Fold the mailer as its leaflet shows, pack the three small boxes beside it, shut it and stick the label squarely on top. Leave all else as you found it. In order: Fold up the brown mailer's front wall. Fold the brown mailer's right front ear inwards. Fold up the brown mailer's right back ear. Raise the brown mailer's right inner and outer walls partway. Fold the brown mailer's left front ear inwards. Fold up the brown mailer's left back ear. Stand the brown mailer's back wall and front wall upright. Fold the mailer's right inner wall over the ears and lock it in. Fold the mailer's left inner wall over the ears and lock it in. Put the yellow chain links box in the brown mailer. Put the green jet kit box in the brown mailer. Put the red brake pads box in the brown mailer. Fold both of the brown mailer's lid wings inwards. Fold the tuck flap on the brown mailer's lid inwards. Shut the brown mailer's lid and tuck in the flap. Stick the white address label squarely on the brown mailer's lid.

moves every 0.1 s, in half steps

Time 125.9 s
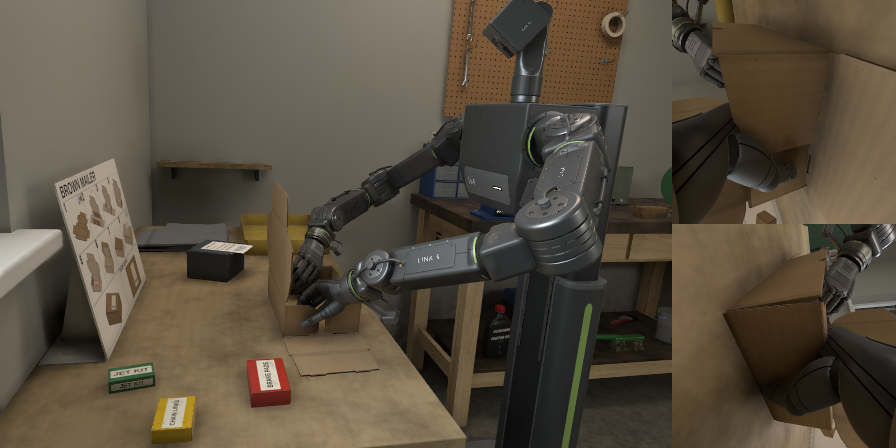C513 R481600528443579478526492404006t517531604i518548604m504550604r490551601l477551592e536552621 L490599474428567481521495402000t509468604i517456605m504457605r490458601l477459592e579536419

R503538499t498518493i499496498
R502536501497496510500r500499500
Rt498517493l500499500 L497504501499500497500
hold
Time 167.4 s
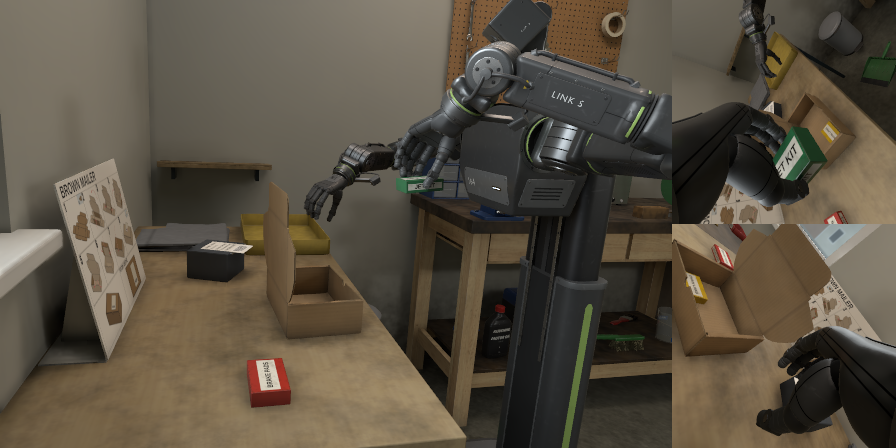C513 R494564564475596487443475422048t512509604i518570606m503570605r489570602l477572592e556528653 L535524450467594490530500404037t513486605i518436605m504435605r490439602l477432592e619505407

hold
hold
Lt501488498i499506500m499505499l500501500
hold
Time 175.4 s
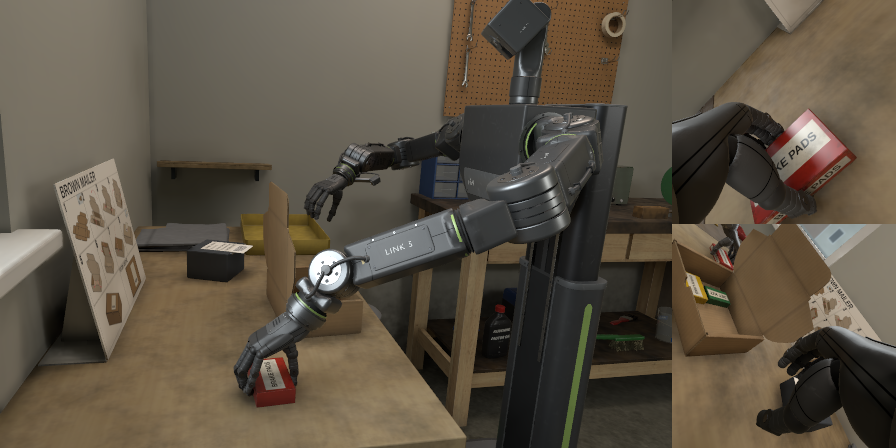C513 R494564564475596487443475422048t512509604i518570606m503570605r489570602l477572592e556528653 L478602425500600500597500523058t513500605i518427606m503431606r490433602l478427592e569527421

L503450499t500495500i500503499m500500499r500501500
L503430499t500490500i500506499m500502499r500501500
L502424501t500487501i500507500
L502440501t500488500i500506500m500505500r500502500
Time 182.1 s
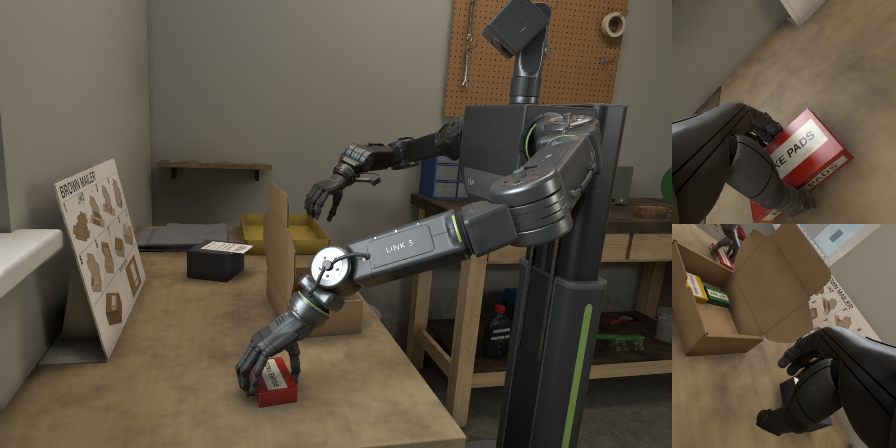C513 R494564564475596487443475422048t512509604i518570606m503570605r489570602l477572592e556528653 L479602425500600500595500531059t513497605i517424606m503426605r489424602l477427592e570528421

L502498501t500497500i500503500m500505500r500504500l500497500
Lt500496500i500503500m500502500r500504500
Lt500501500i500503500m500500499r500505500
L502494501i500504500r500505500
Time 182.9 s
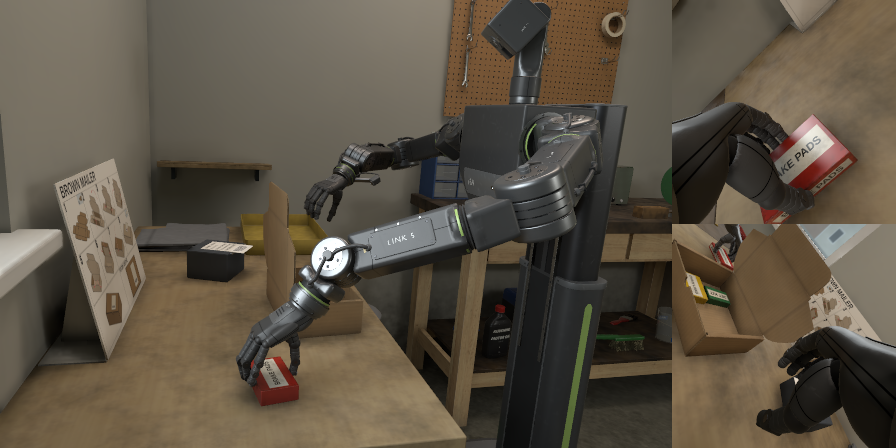C513 R494564564475596487443475422048t512509604i518570606m503570605r489570602l477572592e556528653 L479597425500600500595500531055t513495605i517427605m503428605r489429602l477424592e571525420

L503438499t500488499i500507500m500505499e504468489
hold
hold
Lr500503500
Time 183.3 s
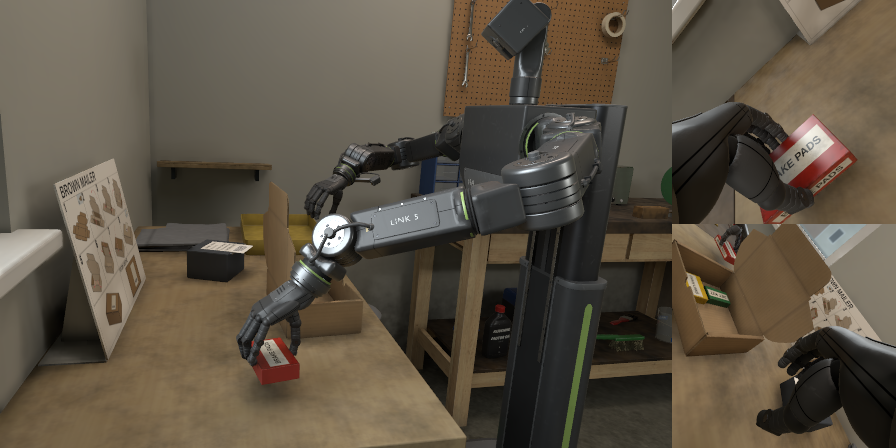C513 R494564564475596487443475422048t512509604i518570606m503570605r489570602l477572592e556528653 L479590425500600500595500532054t513494604i517428605m503429605r489430602l477424592e572521418

hold
hold
L503514502
L502530501
L502546501
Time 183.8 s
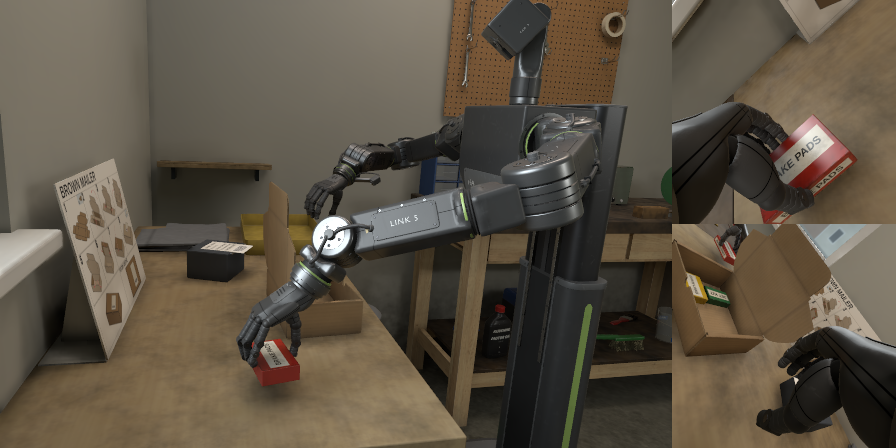C513 R494564564475596487443475422048t512509604i518570606m503570605r489570602l477572592e556528653 L479591425500600500595500531054t513495604i517428605m503429605r489430602l477424592e572522418

L502550501t499491500i500504500m501503500
L502538501t500497500i500501500m500501500r500501500
L503522502t500501500i500499500m500499500r500499500
Lt500501500m500499500r500498500l500499499
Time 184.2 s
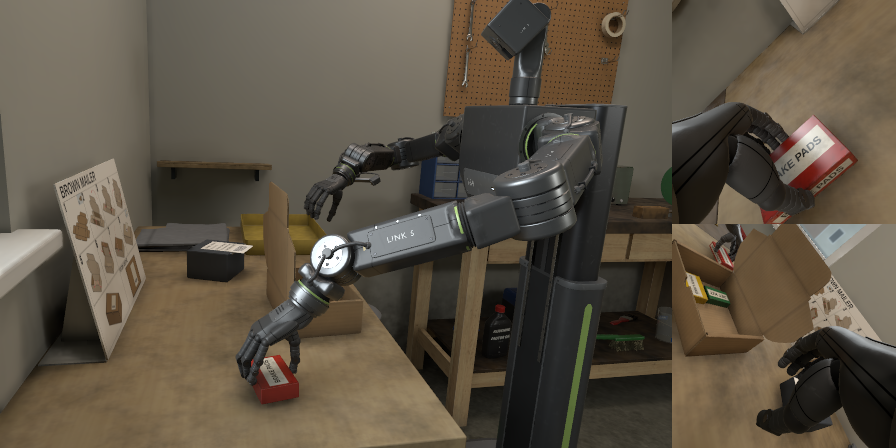C513 R494564564475596487443475422048t512509604i518570606m503570605r489570602l477572592e556528653 L479598425500600500595500532055t513496604i517427605m503428605r489430602l477424592e570525420

L502502501t500501500i500498500m500498500r500498500l500498499
L502506501t500502500i500497500m500497500r500497500l500496499
L502514501t500504500i500496500m500496500r500496500l500496499
L503518502t500503500m500496500r500496500l500499500
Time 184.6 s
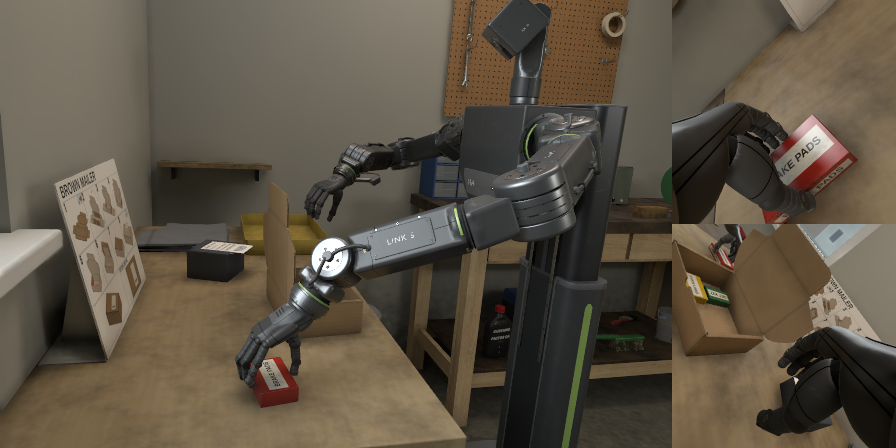C513 R494564564475596487443475422048t512509604i518570606m503570605r489570602l477572592e556528653 L479599425500600500595500531061t513498604i518424605m503425605r489426602l477421590e570526420

L504520500t499496500i500503500m500503500r500503500l500502501
L504516500i500505500m500505500l500504502
Lt499495500i500505500l500505501
Lt500495500i500501500m500505500r500505500l500504501
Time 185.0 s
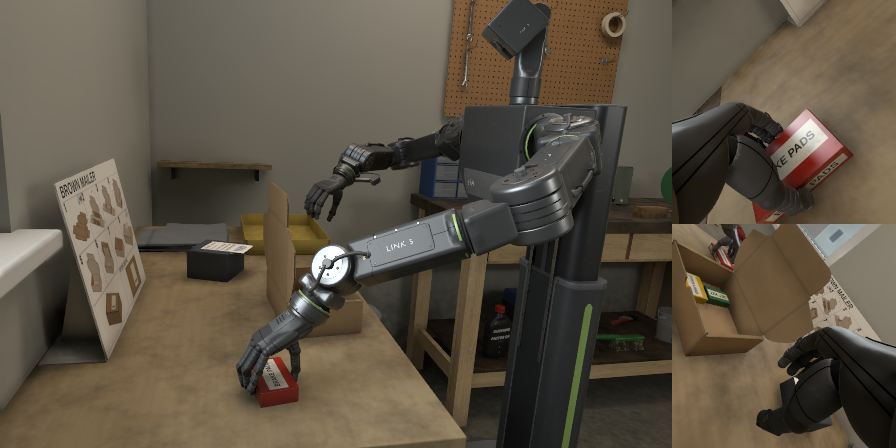C513 R494564564475596487443475422048t512509604i518570606m503570605r489570602l477572592e556528653 L479602425500600500595500531056t513496604i517426605m503427605r489428602l477425592e570527421

Lt500497500i500502500m500501500l500506500
Lt501492500i500504500m500501500r501501500
Lt500487500i500506500m500502500r501501500
Lt500486500i500506500
Lt500486499i500507500m501504499l500501500
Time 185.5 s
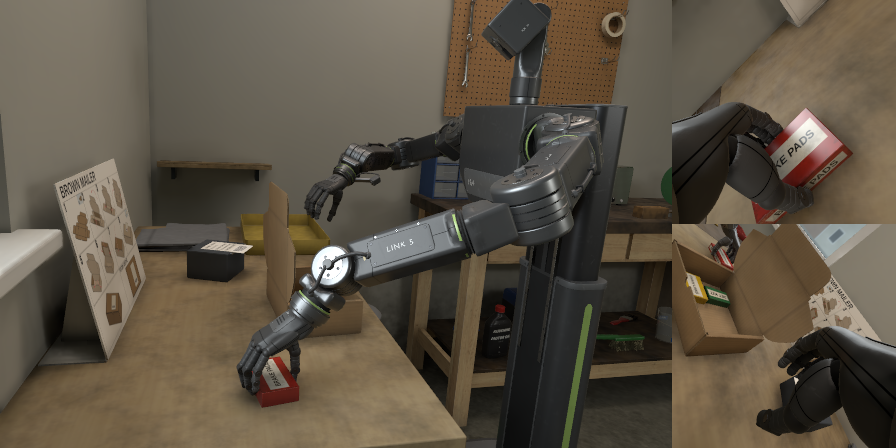C513 R494564564475596487443475422048t512509604i518570606m503570605r489570602l477572592e556528653 L479602425500600500595500531053t513494605i518427605m503428605r490429603l477431591e570527421

Ll500502500
hold
Lm500504500
L502496501t499487499
L502476501
L502452501
L502430501
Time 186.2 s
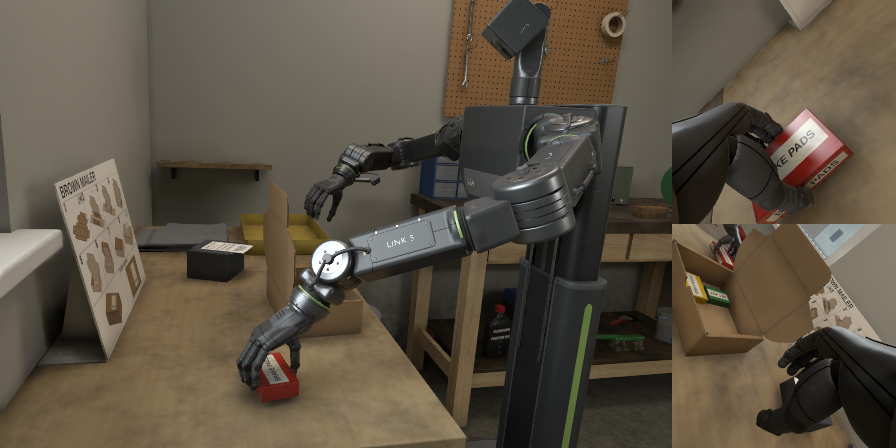C513 R494564564475596487443475422048t512509604i518570606m503570605r489570602l477572592e556528653 L479599425500600500595500532053t513494604i518428605m503428605r490429603l477431591e570526420

L503422499
L503438499
hold
hold
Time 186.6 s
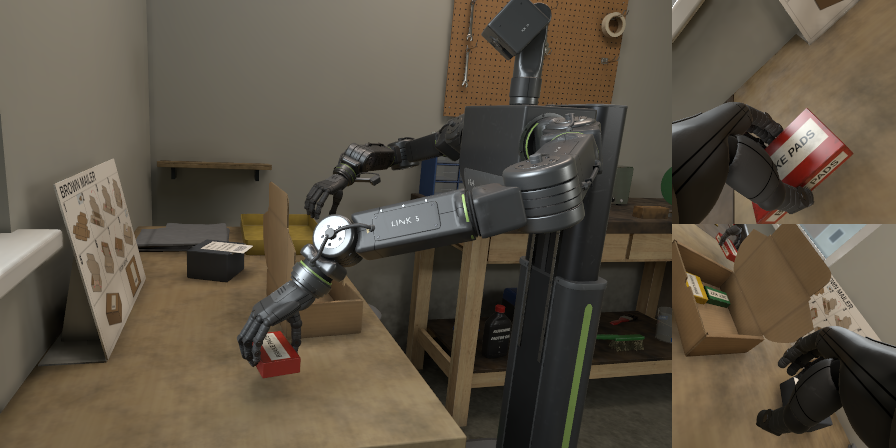C513 R494564564475596487443475422048t512509604i518570606m503570605r489570602l477572592e556528653 L479590425500600500595500531053t513494604i518428605m503428605r490429603l477431591e572523418

hold
hold
hold
L544470533500502500500e530480480
L586448567500504500500e558468464
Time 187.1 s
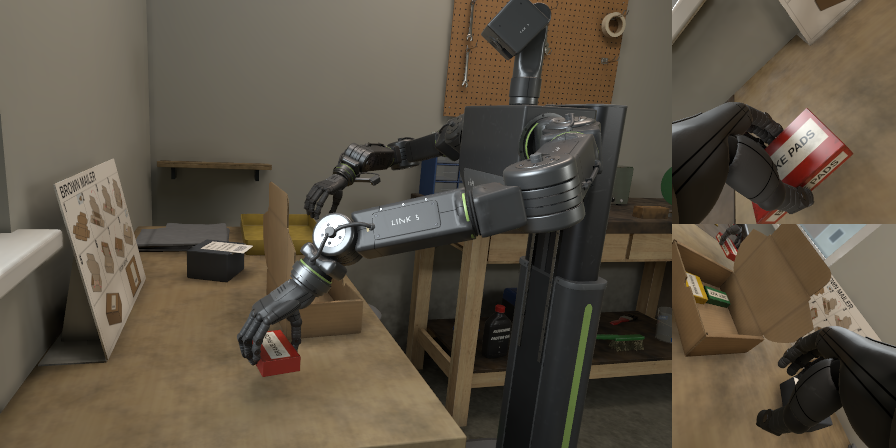C513 R494564564475596487443475422048t512509604i518570606m503570605r489570602l477572592e556528653 L480589426500600500595500531053t513494604i518428605m503428605r490429603l477431591e573522418

L615438612500506500500
L620446643500506500500
L602460669500506500500
L575470688503508499500
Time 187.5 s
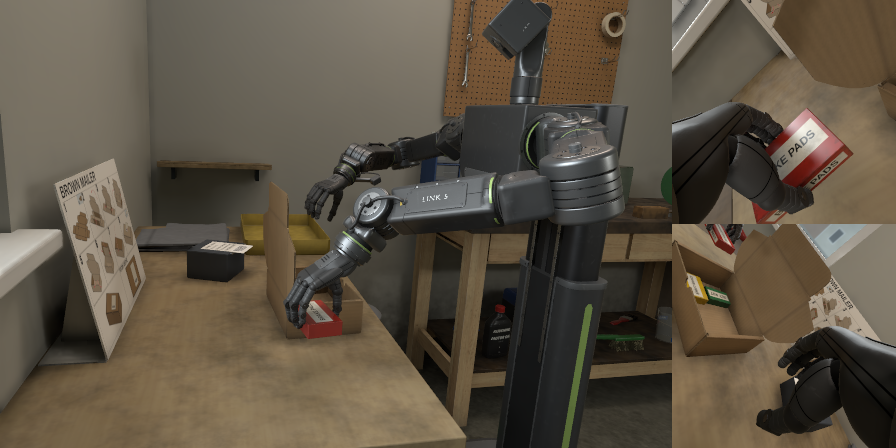C513 R494564564475596487443475422048t512509604i518570606m503570605r489570602l477572592e556528653 L495582441500600499596500529053t513494604i518428605m503428605r490429603l477431591e582518413

L541478698503508499500e422514542
L511482706503508499500t498487499r499502499l501501500e383510568
L481488707e354488595
L457494704500506500500e336452626
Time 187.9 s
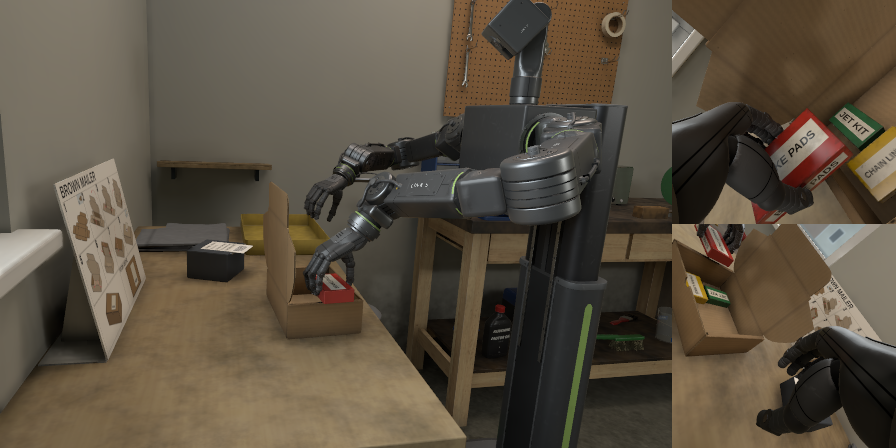C513 R494564564475596487443475422048t512509604i518570606m503570605r489570602l477572592e556528653 L500579475500600500597500525053t513494604i518428605m503429605r489430602l478431591e568520420

L435502694500506500500e340442650
L420510680e362456660
L424520645e400490643
L438532605e434514612
